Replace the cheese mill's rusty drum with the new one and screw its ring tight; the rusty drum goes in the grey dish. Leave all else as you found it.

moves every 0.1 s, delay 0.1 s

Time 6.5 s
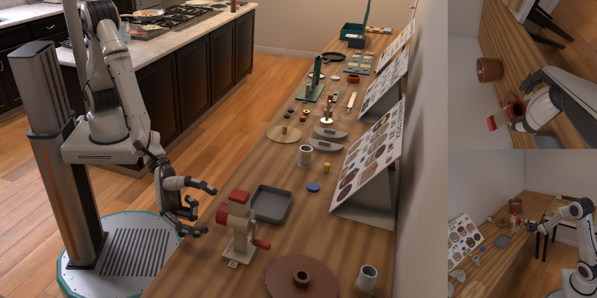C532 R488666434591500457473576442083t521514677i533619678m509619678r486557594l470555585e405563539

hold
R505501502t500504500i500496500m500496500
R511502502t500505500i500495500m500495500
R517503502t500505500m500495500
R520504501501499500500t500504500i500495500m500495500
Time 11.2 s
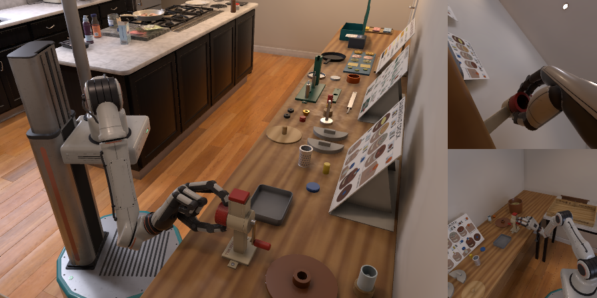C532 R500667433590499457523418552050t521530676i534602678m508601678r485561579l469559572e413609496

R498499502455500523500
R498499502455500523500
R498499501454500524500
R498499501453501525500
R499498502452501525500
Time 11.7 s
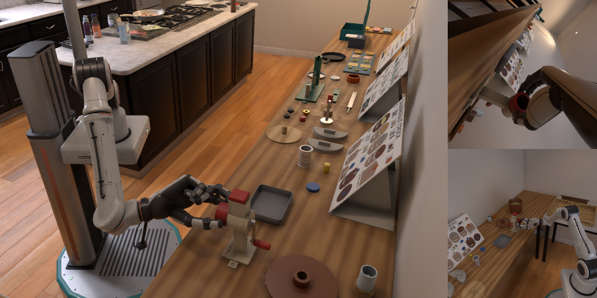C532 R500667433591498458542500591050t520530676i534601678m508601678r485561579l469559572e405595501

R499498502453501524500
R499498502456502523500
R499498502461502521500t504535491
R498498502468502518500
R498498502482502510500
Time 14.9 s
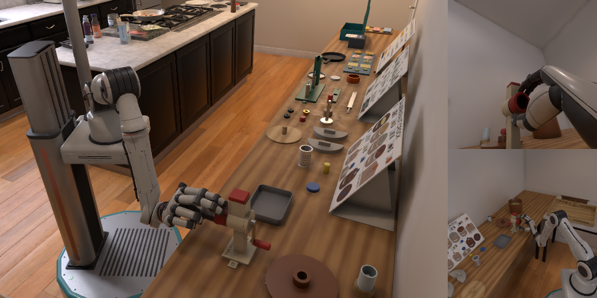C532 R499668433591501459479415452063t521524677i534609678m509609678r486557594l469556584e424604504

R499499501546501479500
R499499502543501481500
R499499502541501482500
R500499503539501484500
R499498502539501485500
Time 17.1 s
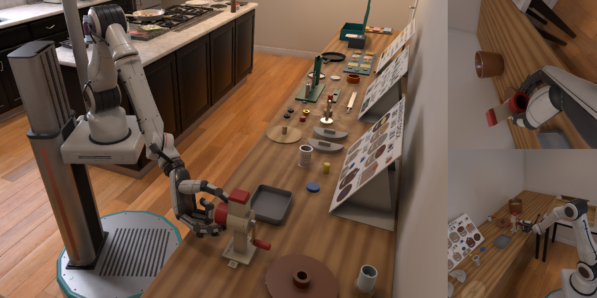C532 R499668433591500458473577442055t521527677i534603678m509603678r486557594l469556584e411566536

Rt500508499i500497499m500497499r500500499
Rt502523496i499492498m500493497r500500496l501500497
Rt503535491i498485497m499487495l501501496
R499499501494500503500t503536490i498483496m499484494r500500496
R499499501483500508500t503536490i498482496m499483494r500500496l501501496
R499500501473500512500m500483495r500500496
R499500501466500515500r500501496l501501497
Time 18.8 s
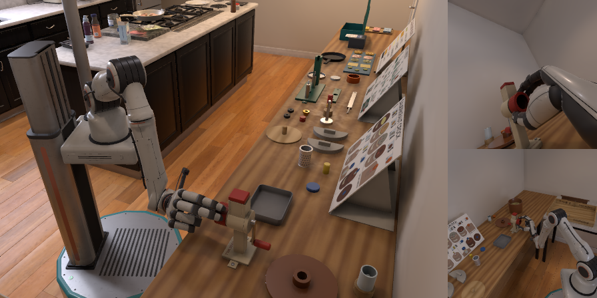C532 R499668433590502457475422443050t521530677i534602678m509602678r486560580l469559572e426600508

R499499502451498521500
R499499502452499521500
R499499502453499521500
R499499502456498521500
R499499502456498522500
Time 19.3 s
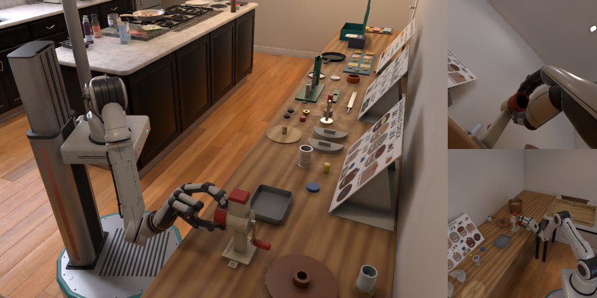C532 R499667433590499457513405529050t521530677i534602678m509602678r485560580l469559572e414609497

R499499502456499522500
R499499502456500522500
R499499502455500523500
R499499502455500523500
R499499502454501524500
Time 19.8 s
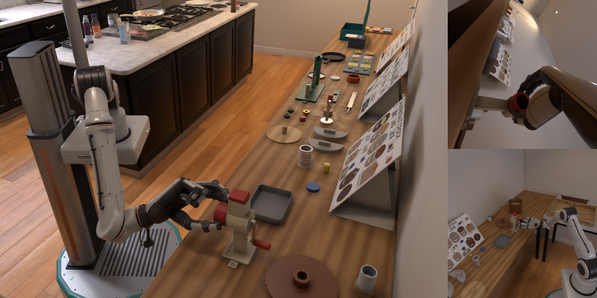C532 R499667433591498458540471587050t521530677i534602678m509602678r485560580l469559572e406599499

R499499502455501524500
R499499502461501521500
R498499502470501517500
R497499503484502510500
R497499503
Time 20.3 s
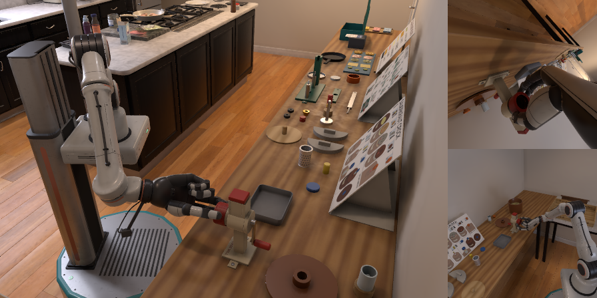C532 R498667434591498459535555576050t521530677i534602678m508602678r485560580l469559572e403580513

hold
R499499501501500501500
hold
hold
R496499503
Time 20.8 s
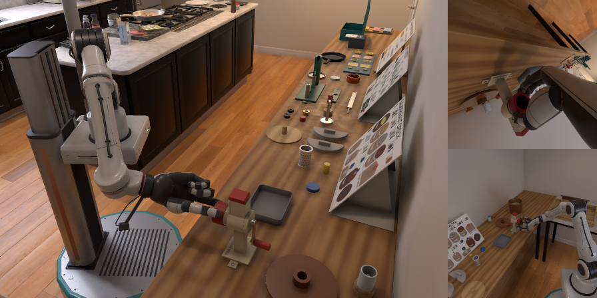C532 R498667434591500458534559574050t521530677i534602678m508602678r485560580l469559572e403578515

R491499505
R483499509
R477498511501501500500
R475497508504504500500
R476496502508507500500
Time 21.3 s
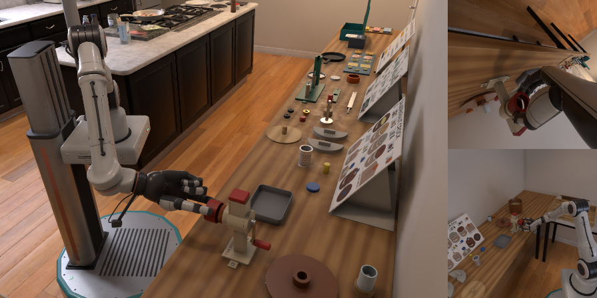C532 R491667437590501457535558574050t521530677i534602678m509602678r485560580l469559572e400575517

R480494493511509500500
R482493485513511500500
R485493480513512500500
R486494477513513500500
R488495476514513500500
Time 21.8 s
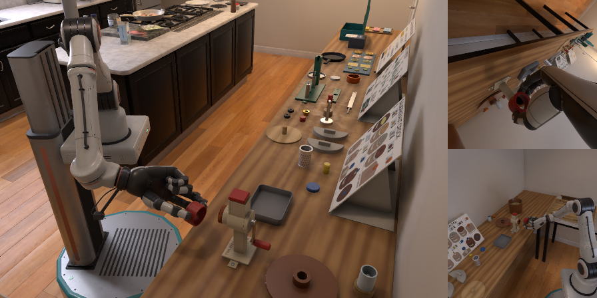C532 R479665431581511443548542577050t521530677i534602678m509602678r485560580l469559572e395571520

R491496476514513500500
R494497477513513500500
R496499479513513499500
R498500481513513499500
R500501482513513500500
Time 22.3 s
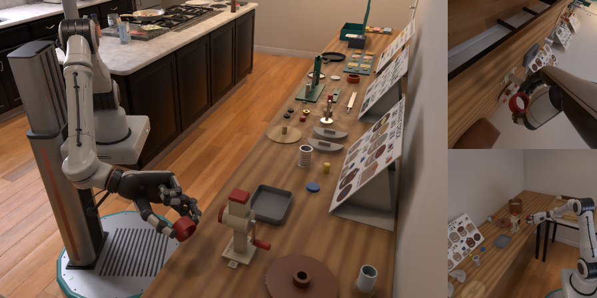C532 R474665417565529430567522571050t521530677i534602678m509602678r485560580l469559572e394572519

R503502484513513500500
R505502485513513500500
R506503487514513500500
R507504488514513500500
R508505490513513500500
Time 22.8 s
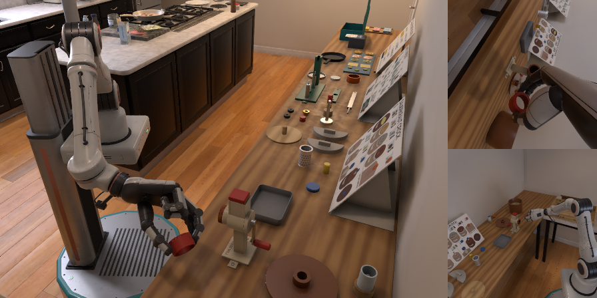C532 R475668407548548426582505556050t521530677i534602678m509602678r485560580l469559572e397574517

R509505491513512500500
R509505492513512500500
R510506492513513500500t505535490i497482496r500501499
R511505494513513500500
R510505495513513500500
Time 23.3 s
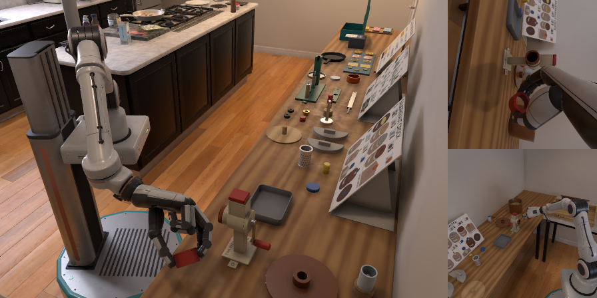C532 R479673401530567432594493534050t521530677i534602678m509602678r485560580l469559572e401577516

R511506495513512500500
R511506496513512500500
R510506497513513500500
R510506497513513499500t502535490
R510507497512512499500
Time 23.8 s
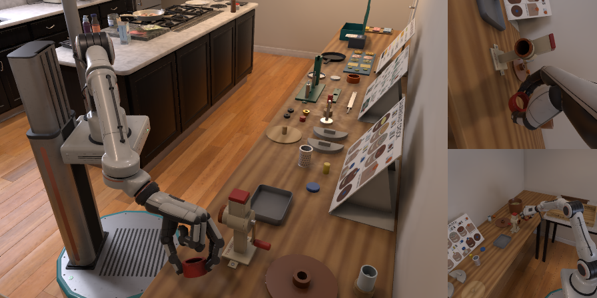C532 R484678399515584447599488507050t523531677i534602678m508601678r486561579l469559572e407581513

R510507497513512500500
R509506498513512500500
R508506498513513500500
R508506499513513500500
R508506499513513499500
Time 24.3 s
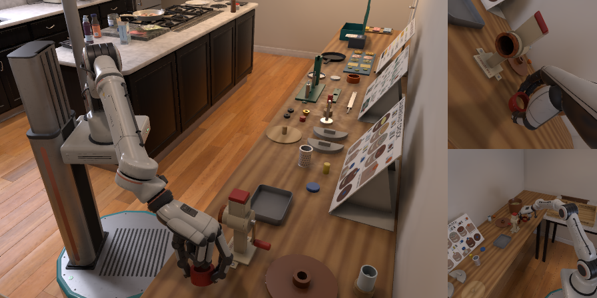C532 R488683398504595468598489481050t523531677i534602678m508602678r486561579l469559572e412588508

R506506499513513499500t501535490
R505505499513512500500
R504505499512512500500
R503507499510510500500
R501509500506507500500
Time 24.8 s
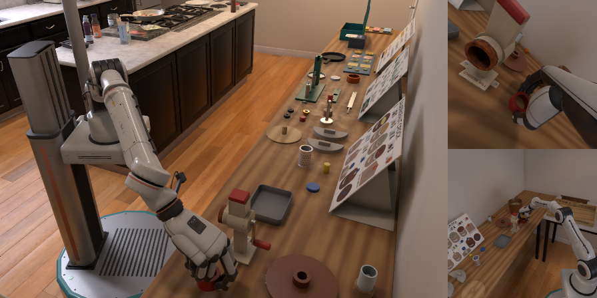C532 R491688398500600493590497456050t522531677i534602678m508602678r486561579l469559572e416598503

R500510501503504500500
R500508501
R500505501
R500501501
hold
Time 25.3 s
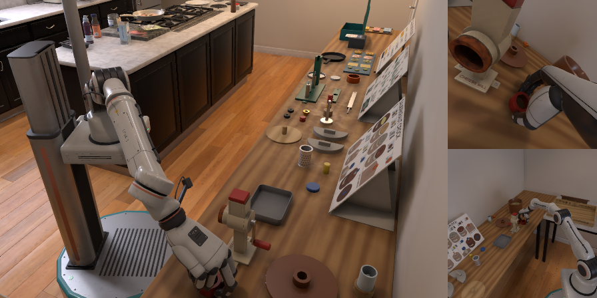C532 R492693398499600500587501450050t521531677i534602678m508602678r486561579l469559572e417603501

hold
R499501501
R499502501
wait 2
R499501501501500500500t500518496i499491498m500491497
R499500501t499500500i500499500m500499500
Rt500499500i500501500m500501500
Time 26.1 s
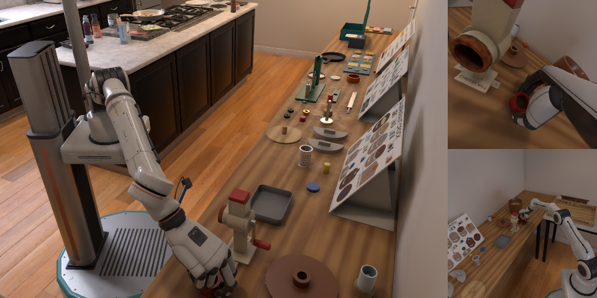C532 R492693398500600500587500450051t521530677i534602678m508602678r486561579l469559572e417603501

Rt500499500i500502500m500502500
R499499502t501499500i500503500m500502500
R499496502t500498500i500503500m500503500
R499488501499499500500t500492500i500508500m500509500r500498505l501498504
R499482501498498499500t500490500i500510500m500511500l500498504
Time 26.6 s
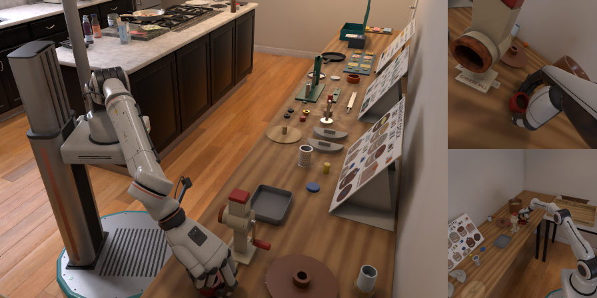C532 R492692398500600500587501450058t521527677i534606678m508605678r486561580l469559572e417603501

R497481502495496498500t500492500i500507500m500508500r500498510l501497508
R495484503491494497500t500497500r500498507l500499505
R493488503489492496500r500500505
R490492503488491495500r500500503l500500502
R488495504488491495500r500500503l501500502
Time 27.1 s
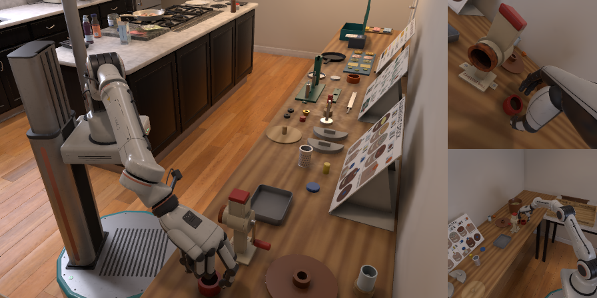C532 R490684398506599486591489461075t521518677i534615678m509615678r486558590l469557580e414593505

R488495504489491495500l501500502
R487495504489491496500r500499502l501500502
R486496505488490496500l500500502
R485495506487490495500l500499502
R484495506487490495500
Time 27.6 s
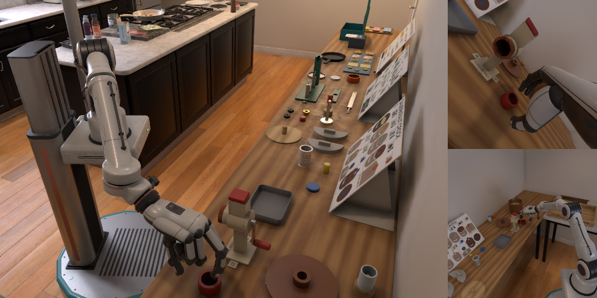C532 R484681399519592465595474482075t521518677i534615678m509615678r486557593l469556584e407584510

R483495507487489495500l501499501
R483496508487489495500
R483495509486489495500
R483496510486488495500
R483496511486488495500
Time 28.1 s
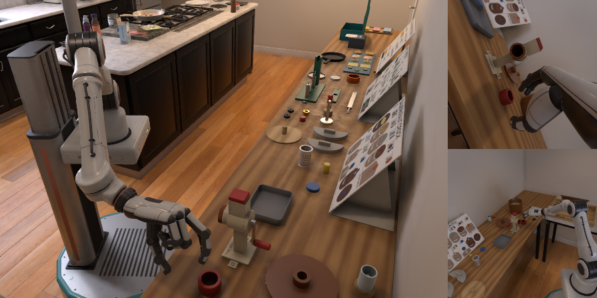C532 R476677402536577447593463509075t521518677i534615678m509615678r486557594l470555585e400580512

R485496512487489495500
R486496513487489495500
R487496514486488495500
R490497516486488495500
R492497518487488495500
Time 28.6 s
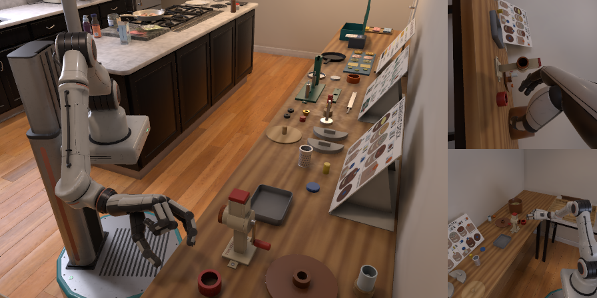C532 R469674408554557438584461538075t521518677i534615678m508615678r486557594l470555585e394579511

R495497520487488495500
R498496521486488495500
R503497523486488495500
R506497525486488495500
R511497527486488495500
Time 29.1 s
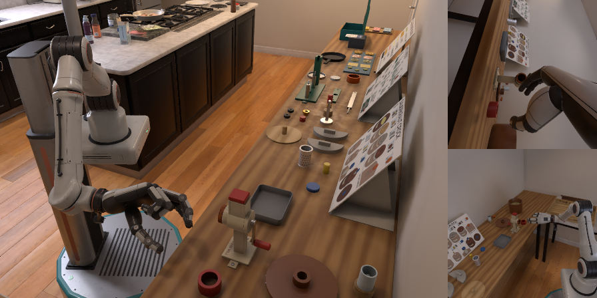C532 R468671419571534439570468564075t521518677i534615678m509615678r486557594l470555585e391581508

R517497528486488495500
R523498529486487495500
R526498527486488495500
R528499523487489495500
R527499518488489495500
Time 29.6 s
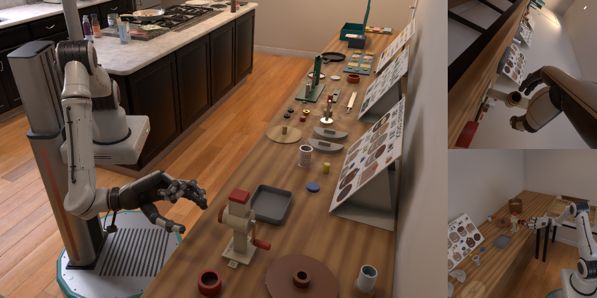C532 R480668434585511449552482583075t521518677i534615678m509615678r486557594l470555585e395584506

R520500511490491496500
R512500505494494497500
R506500503497497499500
hold
hold
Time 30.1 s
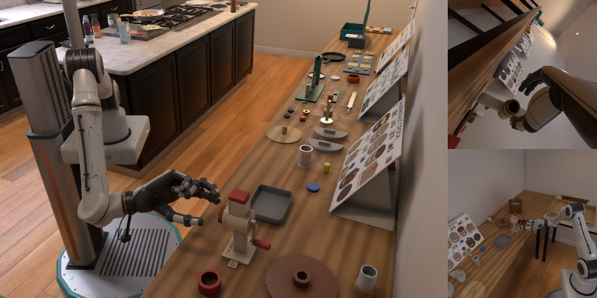C532 R488668438591500458542492590075t521518677i534615678m509615678r486557594l470555585e400589503

R499499501
R500499501t500503500i500497500m500497500
R504499499t500505500i500495500m500495500
R509499497i500495500
R513499494t500504500i500495500m500495500
R516499493t500504500i500495500m500495500
R516498493t500504500i500495500m500495500
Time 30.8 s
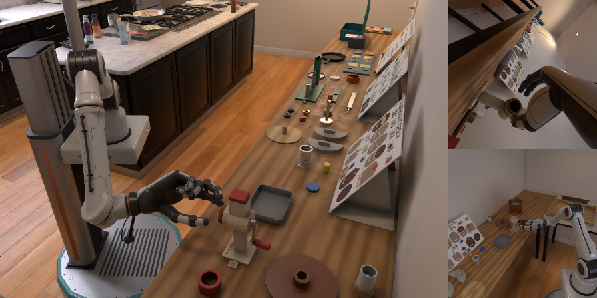C532 R492668437591501458542491591065t521523677i534609678m508610678r486557594l470555585e401590503

R514499495t500504500i500495500m501495500
R509499497t500504500i500495500m501495500
R506499498t500504500i500495500m500495500
R503499500500500499500t500504500i500495500m500495500
Rt500505500i500495500m500495500
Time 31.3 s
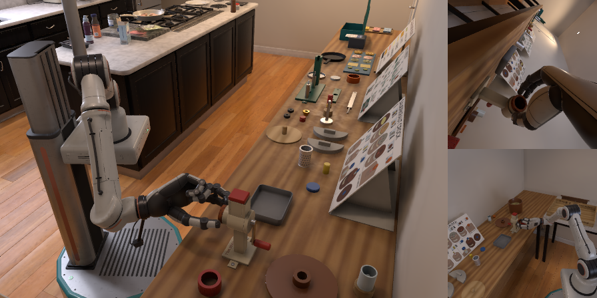C532 R499667433591501458542491590051t521529677i534601678m509602678r486557594l470555585e405593502

Rt500505500i500495500m500495500
Rt500501500i499500500m500495500
Rt501512498i499495499m500495498r500501498l500501498
Rt502525494i498488497m499489496r500500496l501500496
Rt503535489i498482495m499485493r500500496l501501496
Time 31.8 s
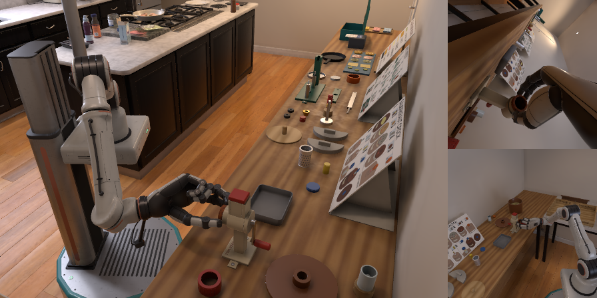C532 R499667434591500458541491591044t522532677i533598678m509597678r486557593l470555584e405594502

Rt503533490m499485494r500500496l501501496
Rt503534490i498481495m500483494r500500496l501501496
Rr500500496
Rr500501496l500501497
Rr500501496l500501497
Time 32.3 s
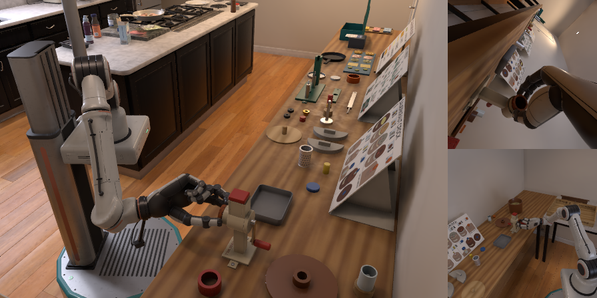C532 R499667433591500458542491591040t521535676i534597678m509596678r486557587l470557578e405594502

hold
R500499501r499501496l500501497
hold
hold
R498499502r500502499l500501499
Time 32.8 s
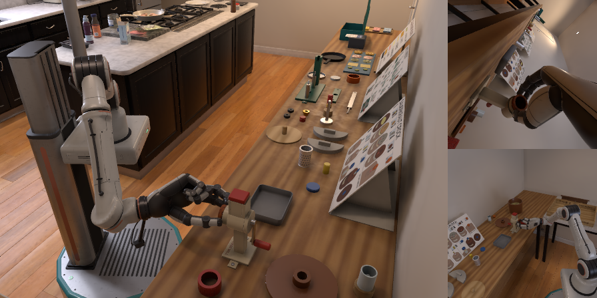C532 R499667433591500458542491591040t521535676i534597678m509596678r486558581l469559574e405594502

R494499504
R485499508
R475499512r499502499
R469499515500500500500
R467499516501501501500
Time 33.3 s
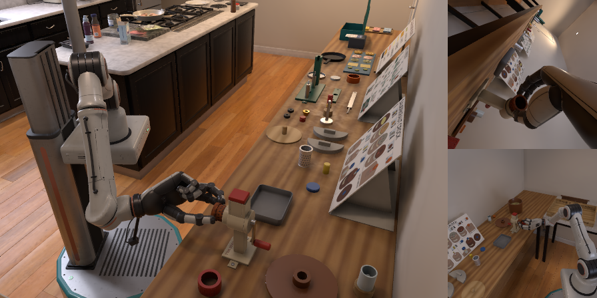C532 R493667436591500458542491590040t521535676i534597678m509596678r486560580l469560573e402591503

R471498516503501504500
R478496514506502507500
R488495513509503509500
R497494514511504512500
R504494515512505513500
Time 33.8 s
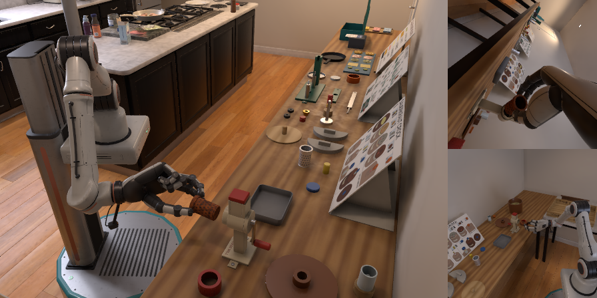C532 R479667444588512455546487588040t521535676i534597678m509596678r485561580l469560573e395580510

R508493517512505513500
R513494518512505513500
R517493518512505514500
R521493519511505514500
R525493520511505513500
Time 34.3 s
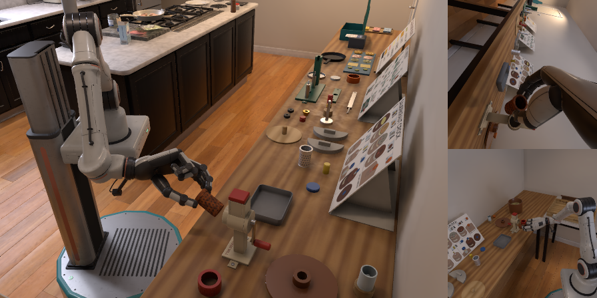C532 R484666452577544453559481579040t521535676i534597678m509596678r485561580l469560573e396568526

R529493520512505513500
R532493518512505512500
R535493518512505512500
R537494517511505513500
R540495515511505513500
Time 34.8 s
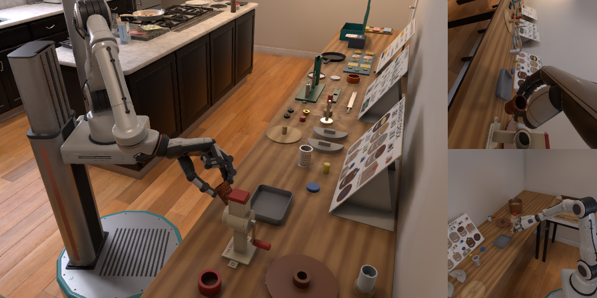C532 R500665462558571459571481568040t521535676i534597678m509596678r485561580l469560573e402562538

R540496514512504512500
R540497513512504511500
R538498511511505511500
R537499509511505512500t505534490i497481495
R534499507511505511500
